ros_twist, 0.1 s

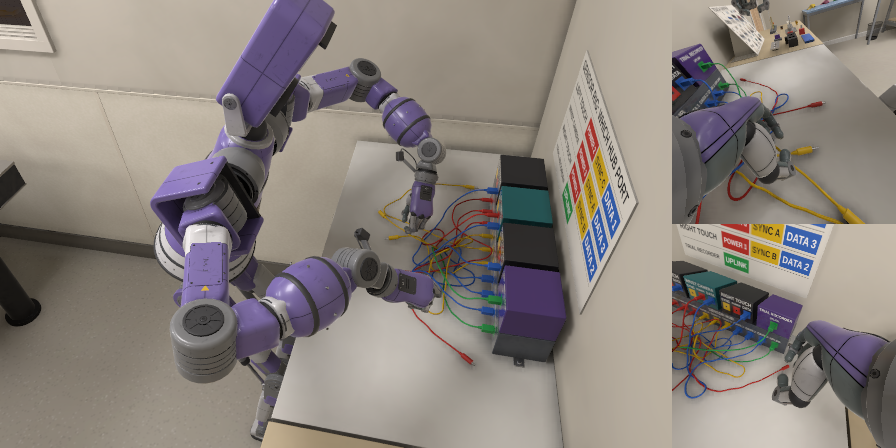R 447 -179 193, 2 34 -94, 100 6 5, 12, tips 17 28 107, 17 66 108, 7 43 74, -10 40 66. L 399 182 47, -32 -8 -94, -26 97 0, 10, tips 17 -29 106, 18 -65 107, 7 -44 74, -10 -40 66. Base. Camera 446 -852 1041, -17 70 -69, 98 20 -3

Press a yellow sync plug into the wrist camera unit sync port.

right_twist: {linear: {x: 0.000, y: 0.000, z: 0.000}, angular: {x: 0.00, y: 0.00, z: 0.00}}
right_gripper: {position: 0.012}
right_thumb: {thumb_x: 0.000, thumb_y: 0.000, thumb_z: 0.000}
right_index: {index_x: 0.000, index_y: 0.000, index_z: 0.000}
right_middle: {middle_x: 0.000, middle_y: 0.000, middle_z: 0.000}
right_ring: {ring_x: 0.000, ring_y: 0.000, ring_z: 0.000}
left_twist: {linear: {x: -0.033, y: -0.012, z: -0.039}, angular: {x: 0.01, y: 0.00, z: -0.26}}
left_gripper: {position: 0.010}
left_thumb: {thumb_x: 0.000, thumb_y: 0.000, thumb_z: 0.000}
left_index: {index_x: 0.000, index_y: 0.000, index_z: 0.000}
left_middle: {middle_x: 0.000, middle_y: 0.000, middle_z: 0.000}
left_ring: {ring_x: 0.000, ring_y: 0.000, ring_z: 0.000}
cmd_vel: {linear: {x: 0.000, y: 0.000}, angular: {z: 0.00}}
